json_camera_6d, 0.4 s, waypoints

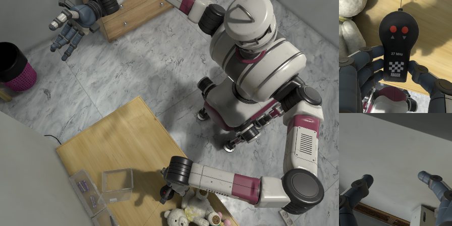R -338 -227 667, -51 69 -51, -39 34 85, 72, tips 0 -45 145, 23 102 129, 0 44 147, -23 102 129. L 21 262 861, -4 41 91, -81 -55 21, 33, tips 0 26 145, 23 -24 147, 0 -24 147, -23 -24 147. Camera 973, 0 -39 -92
{"right": {"position": [-0.338, -0.227, 0.667], "rotation": [-0.764, -0.638, -0.095, -0.394, 0.345, 0.852], "gripper": 0.072, "thumb": [0.000, -0.045, 0.145], "index": [0.023, 0.102, 0.129], "middle": [0.000, 0.044, 0.147], "ring": [-0.023, 0.102, 0.129]}, "left": {"position": [0.021, 0.262, 0.861], "rotation": [-0.591, 0.728, -0.348, -0.806, -0.553, 0.211], "gripper": 0.033, "thumb": [0.000, 0.026, 0.145], "index": [0.023, -0.024, 0.147], "middle": [0.000, -0.024, 0.147], "ring": [-0.023, -0.024, 0.147]}}

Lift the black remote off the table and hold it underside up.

{"right": {"position": [-0.339, -0.226, 0.668], "rotation": [-0.765, -0.637, -0.095, -0.393, 0.344, 0.853], "gripper": 0.072, "thumb": [0.000, -0.046, 0.144], "index": [0.023, 0.102, 0.129], "middle": [0.000, 0.044, 0.147], "ring": [-0.023, 0.102, 0.129]}, "left": {"position": [-0.032, 0.212, 0.790], "rotation": [-0.460, 0.758, -0.462, -0.817, -0.565, -0.115], "gripper": 0.018, "thumb": [0.000, -0.006, 0.130], "index": [0.023, -0.006, 0.141], "middle": [0.000, -0.006, 0.141], "ring": [-0.023, -0.005, 0.141]}}
